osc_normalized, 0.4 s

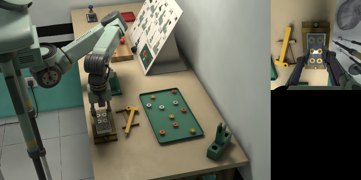R 402 -272 54, 0 -1 -100, -100 10 0, 38. Base. Camera 245 -1261 939, 23 76 -61, 95 -30 -2

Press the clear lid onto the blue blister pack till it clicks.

[-0.002, 0.000, -0.036, 0.000, 0.000, 0.000, 0.39, 0.000, 0.000, 0.000]
